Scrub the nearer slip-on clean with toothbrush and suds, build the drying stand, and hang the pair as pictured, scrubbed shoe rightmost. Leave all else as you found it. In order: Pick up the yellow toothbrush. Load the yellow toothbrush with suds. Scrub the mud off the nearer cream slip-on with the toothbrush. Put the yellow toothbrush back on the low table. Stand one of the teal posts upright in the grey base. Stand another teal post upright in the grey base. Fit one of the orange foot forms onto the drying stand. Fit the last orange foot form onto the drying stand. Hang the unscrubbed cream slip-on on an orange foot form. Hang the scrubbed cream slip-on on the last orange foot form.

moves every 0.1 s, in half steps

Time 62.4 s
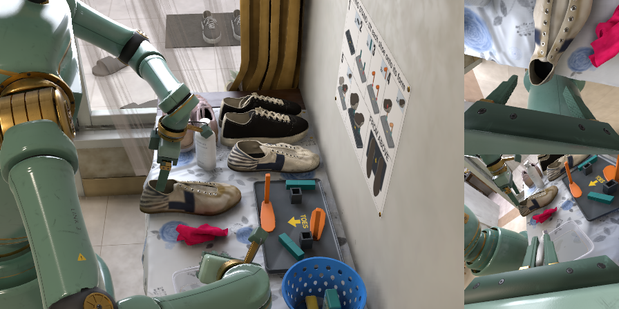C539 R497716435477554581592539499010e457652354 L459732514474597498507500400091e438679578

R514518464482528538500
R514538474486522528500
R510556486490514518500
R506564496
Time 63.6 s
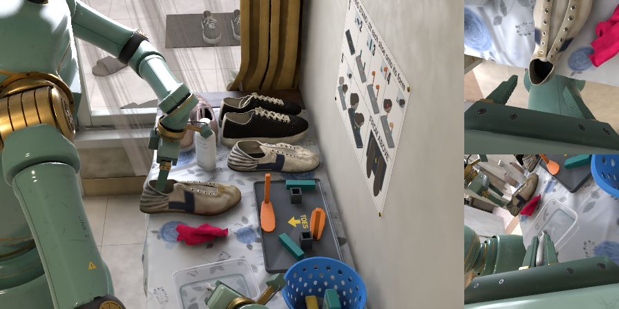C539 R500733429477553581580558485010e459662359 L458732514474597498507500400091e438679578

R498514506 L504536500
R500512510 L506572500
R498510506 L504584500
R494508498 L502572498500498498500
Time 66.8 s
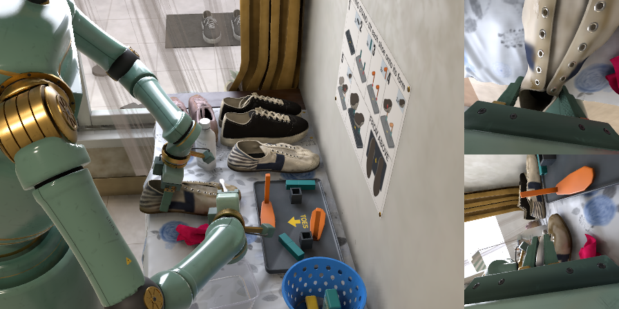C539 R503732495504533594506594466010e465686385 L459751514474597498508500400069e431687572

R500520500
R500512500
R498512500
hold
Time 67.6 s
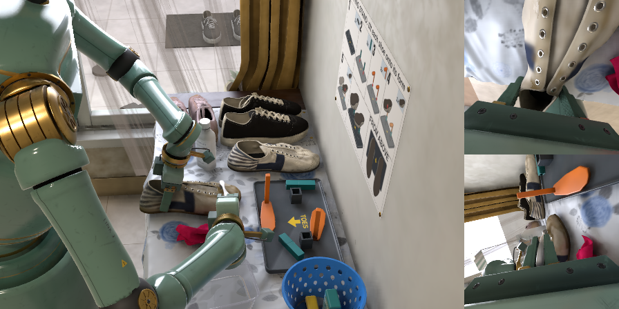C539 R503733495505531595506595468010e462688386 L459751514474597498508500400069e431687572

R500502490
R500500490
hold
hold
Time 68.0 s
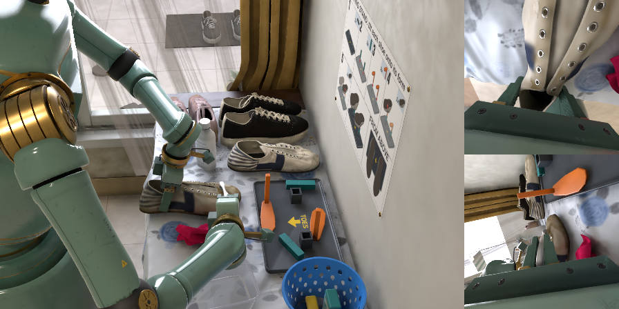C539 R503733494505532595506594467010e463687385 L459751514474597498507500400069e431687572

hold
R502502478
R504502470
R498504508e514492504
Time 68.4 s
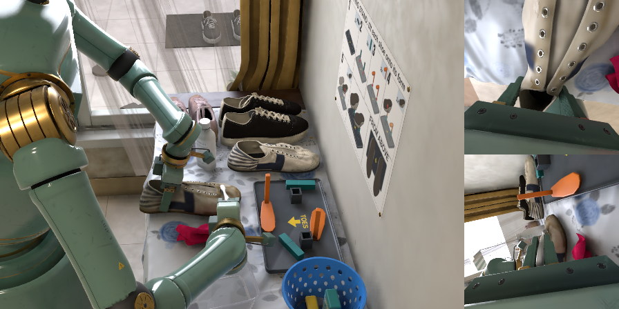C539 R503733491505532595506594468010e462687383 L459751514474597498507500400069e431687572

R492504546
R496504512
R504502462
R500502488
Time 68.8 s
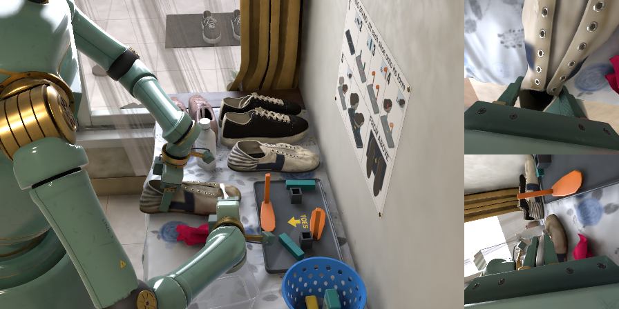C539 R503733491505532595506594468010e462687384 L459751514474597498507500400069e431687572

R494502538
R498502512
R506502460
R502504484
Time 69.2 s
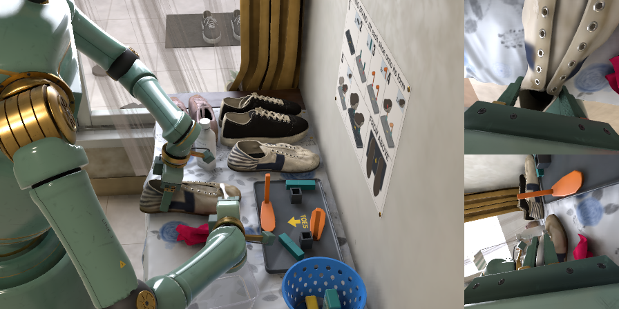C539 R503733491505532595506594467010e462687384 L459751514474597498507500400069e431687572

R494502538
R496502512
R504502462
R502502484e506490490
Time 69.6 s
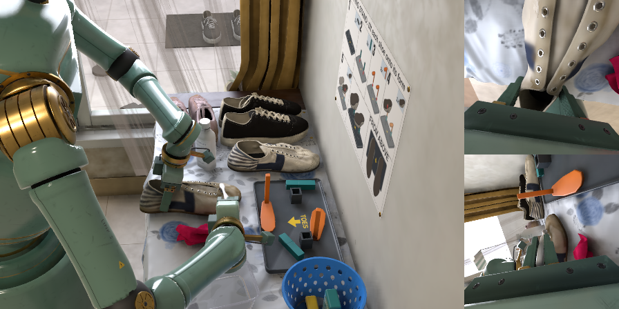C539 R503733492505532595506595468010e462687384 L459751514474597498507500400069e431687572

R494502536e526498518
R498504512e512498504
R506502462
R504502484
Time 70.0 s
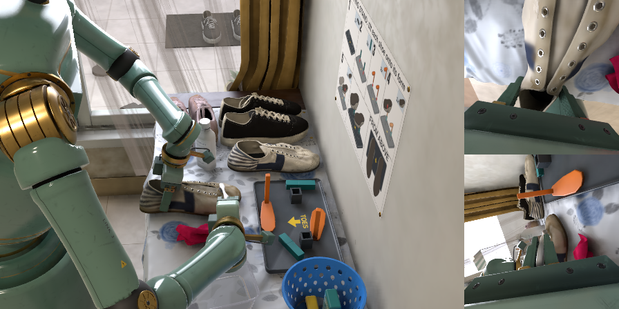C539 R503733491504532595506594468010e463687384 L459751514474597498507500400069e431687572

R494502536
R498502512
R506502460
R504502484
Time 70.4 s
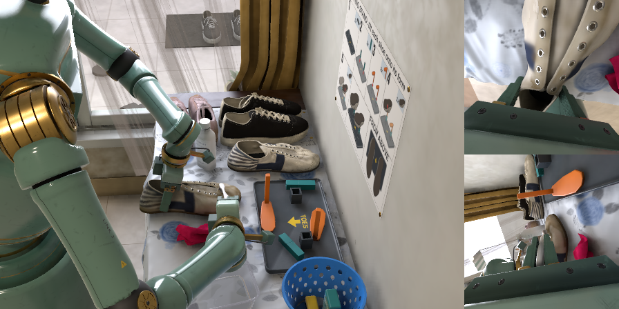C539 R503733491505533594506594467010e463687384 L459751514474597498508500400069e431687572

R494502536
R498504510
R506502460
R502502484
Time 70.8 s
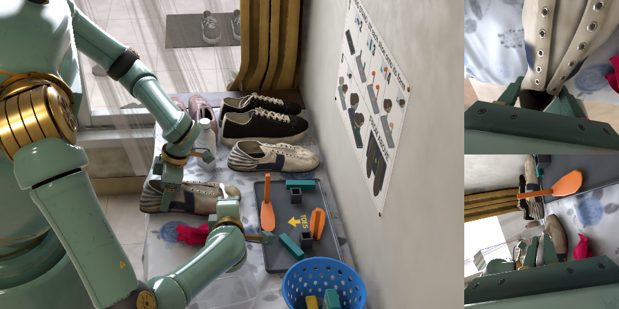C539 R503733491505532595506594468010e462687384 L459751514474597498507500400069e431687572

R494502536e522498520 L500500500
R498504510e512494504
R506502462
R502502484
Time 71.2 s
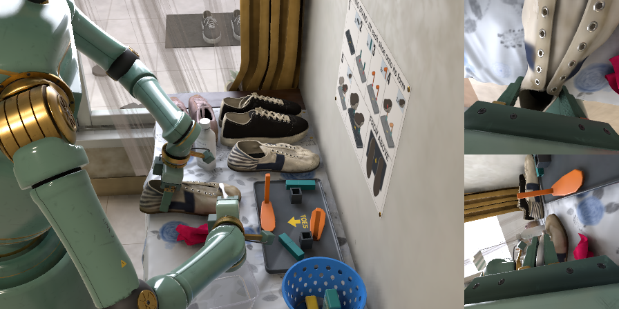C539 R503733492504532595506594468010e463686384 L459751514474597498507500400069e431687572

R496502534
R500502510
R506502462 L500500500500502500500
R502504484
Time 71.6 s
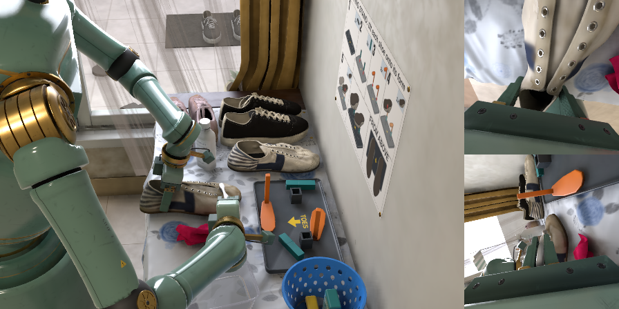C539 R503733492504532595506594468010e462687384 L459751514475597498507500400069e431687572

R494502534
R498504510 L498500500
R506502462
R502502486
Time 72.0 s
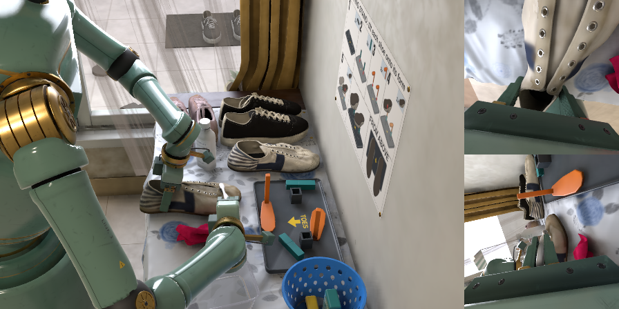C539 R503733492504532595506595468010e462687384 L459751514475597498507500400069e431687572

R494502536e524498518
R498504510e510496502
R506502460
R504502484
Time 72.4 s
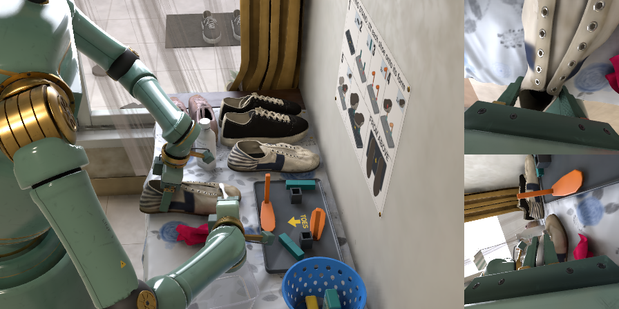C539 R503733491505532595506594468010e462687384 L459751514475597498507500400069e431687572

R494502536
R498502510
R506502460
R502504484
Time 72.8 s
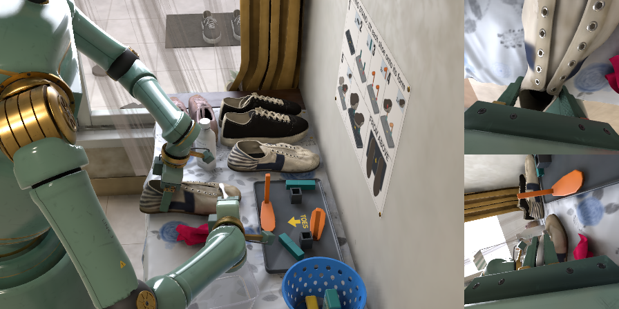C539 R503733491505532595506595468010e462687384 L459751514475597498507500400069e431687572

R494504542
R492502548
R496502520
R498502504
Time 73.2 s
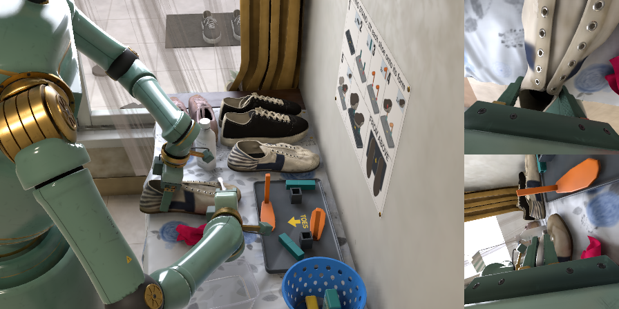C539 R502733499505533594506594467010e464688388 L459751514475597498509500400069e431687573

hold
R500502494
R506500462
R510500438
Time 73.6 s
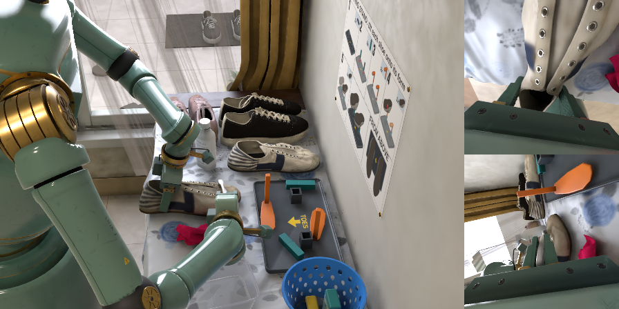C539 R503733494505533594506594467010e464687386 L459751514475597498507500400069e431687572

R504502480e502492488
R494504534e520500520
R498504510
R506502460
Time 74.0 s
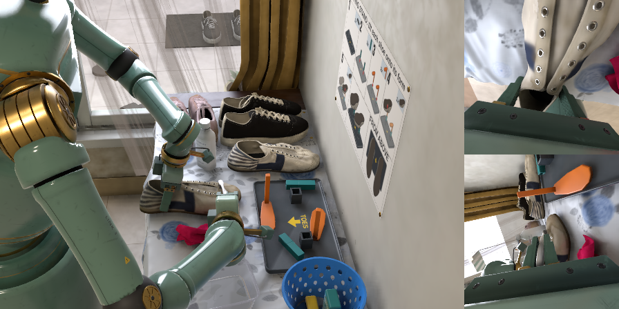C539 R503733494504532595506594468010e464687386 L459751514475597498507500400069e431687572

R502504484
R494502536
R498502512
R506502462
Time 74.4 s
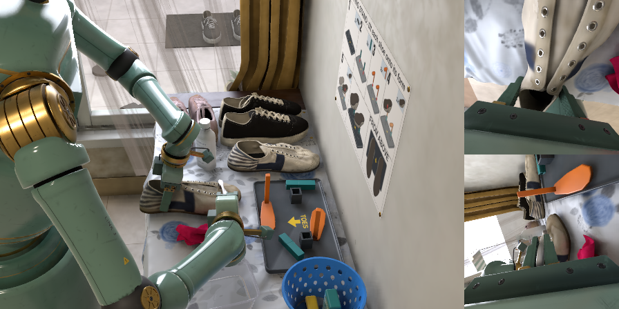C539 R503733494504532595506594468010e463687386 L459751514475597498507500400069e431687572

R502502484
R494502534
R498504510 L500500502
R508502460
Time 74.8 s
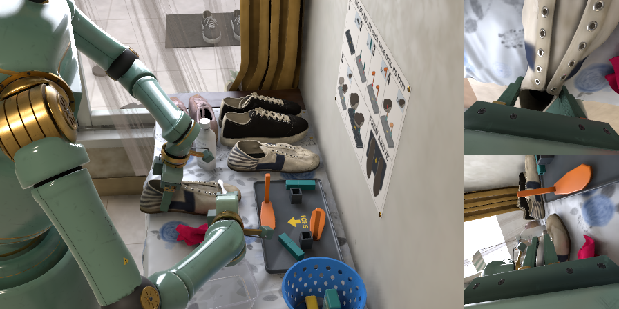C539 R502733496504533594506594467010e463687386 L459751514475597498508500400069e431687572

R502502484e504492490
R494502536e522500518
R500504510e510498504
R508502460e494488476
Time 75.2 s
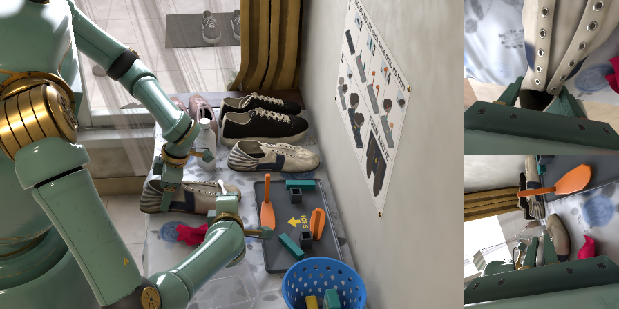C539 R503733494504532595506595468010e463687386 L459751514475597498507500400069e431687573

R502502484e504492490
R494502536e520500520
R498504510e508498504
R506502460
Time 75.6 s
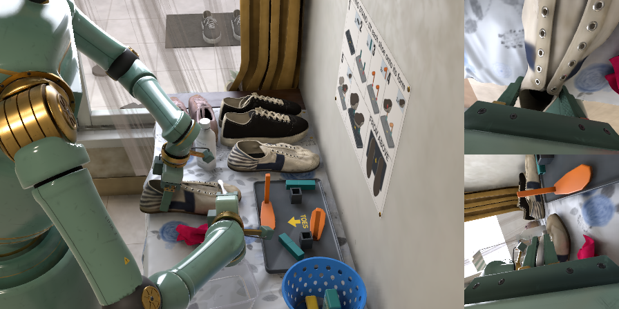C539 R502733496504532594506594467010e464687386 L459751514475597498508500400069e431687572

R502502484
R494502536
R498504510
R506502460
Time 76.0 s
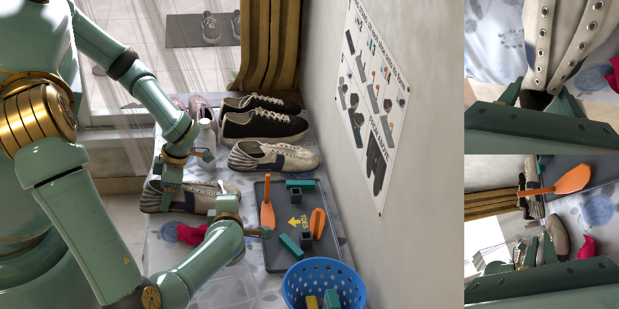C539 R502733496504533594506594467010e464687386 L459751514475597498508500400069e431687573

R504502484
R494502536
R500502510
R506502460
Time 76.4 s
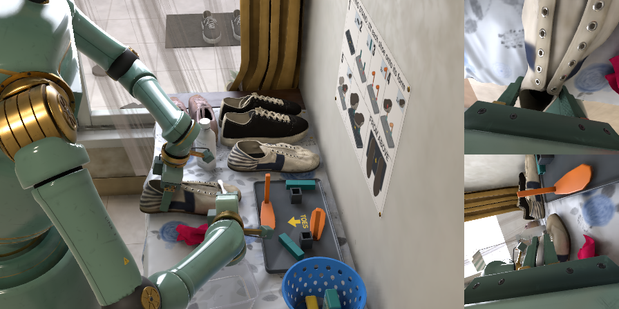C539 R503733494504532594506594467010e463687386 L459751514475597498507500400069e431687572

R502504484
R494502536e522498520
R500504510e512496504
R506504460e492490476
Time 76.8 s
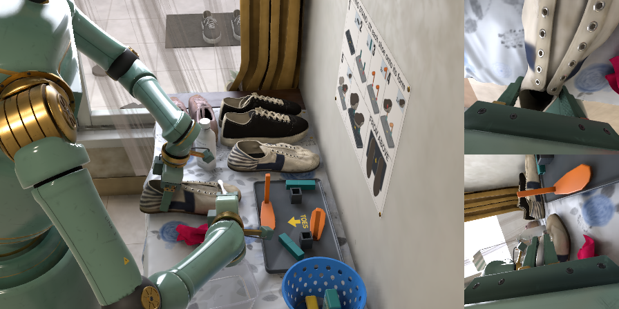C539 R502733496504532595506594467010e463687386 L459751514475597498508500400069e431687572

R502502484
R494502534
R498502510
R506502462
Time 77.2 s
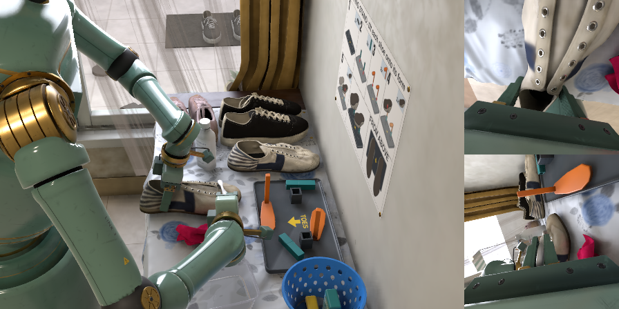C539 R502733494504532595506594467010e463687386 L459751514475597498507499400068e431687573

R504504486
R496504534
R498502510
R506502460
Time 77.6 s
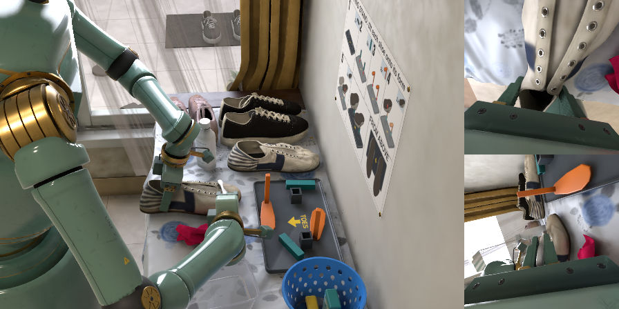C539 R503733494504533594506594467010e464687386 L459751514475597497507499400068e431687573

R502504484
R494504534
R498502510e512494502
R508502456e494486472
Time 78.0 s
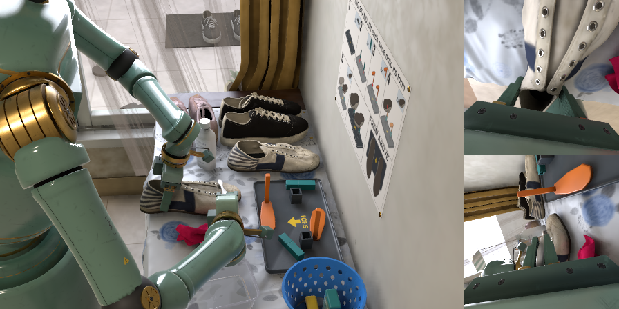C539 R502733494504532595506594467010e463687386 L459751514475597498507499400068e431687572

R506502466
R498502510
R496504520
hold
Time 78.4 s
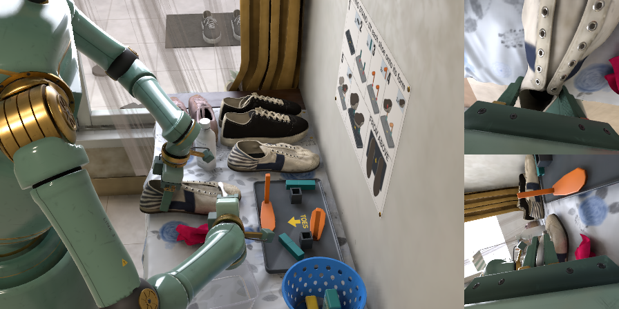C539 R503733494504533594506594467010e463687385 L459751514475597497508499400068e431687573

hold
L500500500502502500522
hold
hold
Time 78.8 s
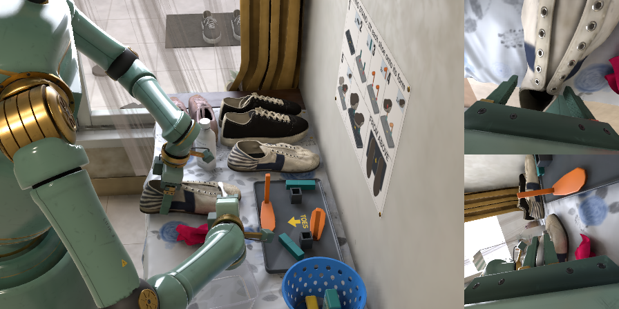C539 R502733494504532595506594467010e463687385 L459751514475597498508500400090e431687573

hold
hold
hold
R500498500 L500494500
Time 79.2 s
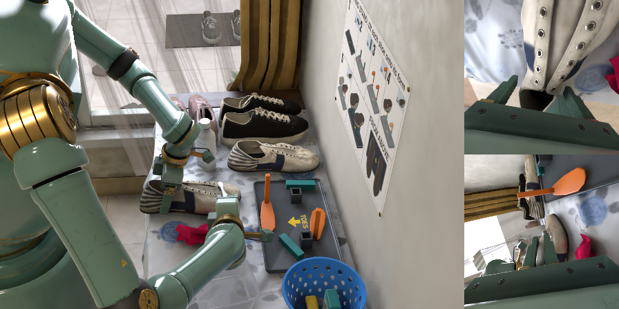C539 R502733494504532595506594467010e463687385 L459751514475597498508500400090e431687572

R500468500496500498500 L500462500e508492508
R498436498498496494500 L500428500
R496430496500490482500 L502412498498504500500
R492446496500484470500 L502412496494510498500
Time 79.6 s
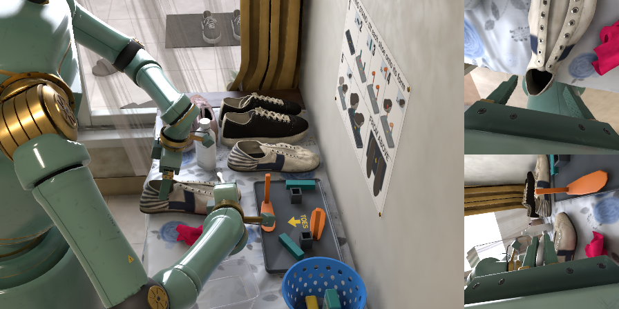C539 R502721493503534594516593466010e468680380 L460737514476597497506499400090e435683576

R488468494500478458500 L508428490488520494500
R484484492502474450500 L514444486482530492500
R482492492502472446500 L518458480476540488500e496500502
R484494492502472446500 L522466478474544484500e488512498
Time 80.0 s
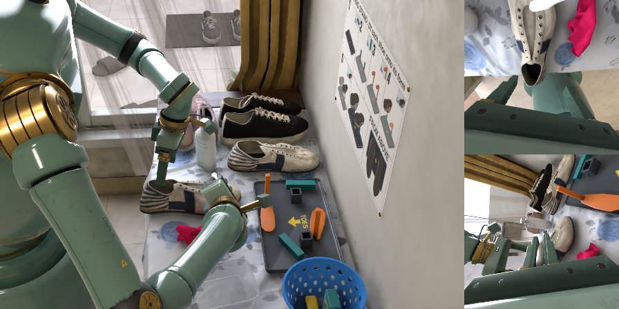C539 R499718492499533594550582472010e465680378 L463726511481598490485487402090e437679578

R484494492502474446500 L522470478474546482500e486514496
R484494492504474446500 L522470476474546480500
R484492492504472444500 L522470476476546478500
R484494492504472446500e490504496 L520470476478546476500
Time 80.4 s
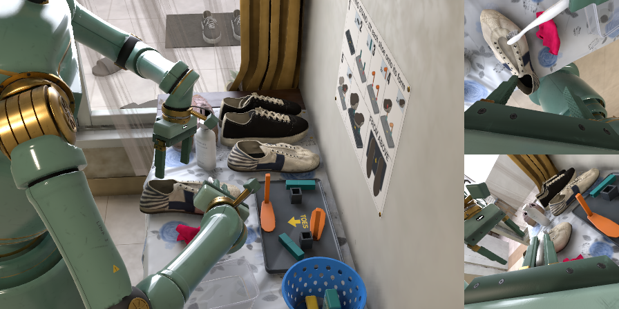C539 R496717490494533594583554487010e462682377 L467720506489597477450475417090e435682577

R484494492506474446500e490504496 L520470476478546474500
R484494492506474446500 L522470478480544472500
R484494492508474446500 L522468478482544470500
R484494492508472446500 L522468478482544468500
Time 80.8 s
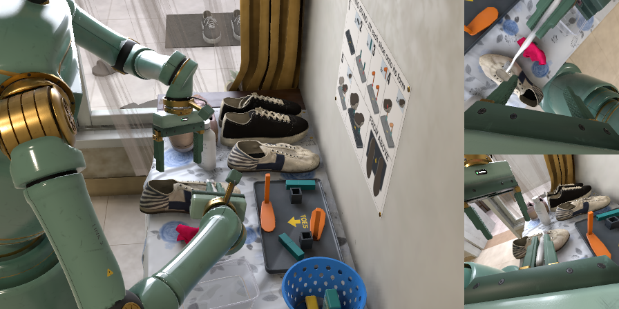C539 R492716488488532594599512509010e459683377 L473712501500593464418479447090e433684576

R484492492508472446500 L520468476482542468500e486516486
R484492492510474446500 L522468478484542466500e486516484
R484494492512474446500 L520470478486540466500
R484494490512474446500 L518472480488536468500
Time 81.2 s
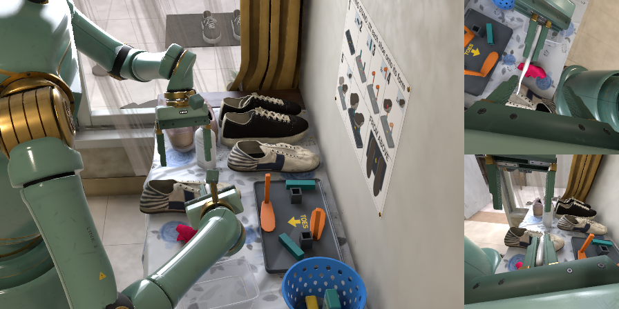C539 R489715486483531593592470527010e456685377 L477706496509587452403497476090e431687573

R484494490512474446500 L514478484490526476500
R484494492512474446500 L510484490494518484500
R484492492514474446500 L504492496498510492500
R484494492514474446500
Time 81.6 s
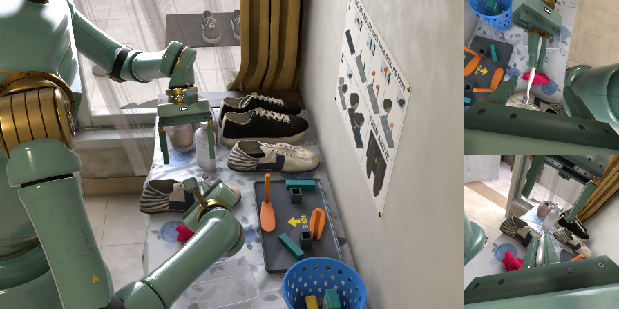C539 R486713484478531593570439537010e452686377 L479703494511585448401506488090e431688572

R484494492516474448500
R484494492516474448500
R484492492518474448500
R484492492518474448500
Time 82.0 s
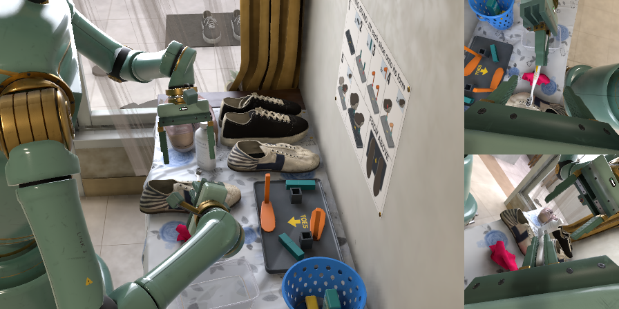C539 R483712482472529591527411537010e449688378 L479703494511585448401506488090e430688572

R486494490518476450500
R488494492516478454500
R488496494512484464500
R492498496508488476500
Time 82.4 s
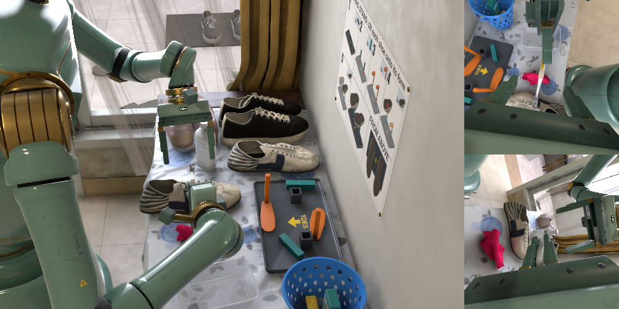C539 R480711480469529590496405530010e447689379 L479703494511585448401506488090e430688572

R496498498506494490500
hold
R500498500500500500500
R500498500
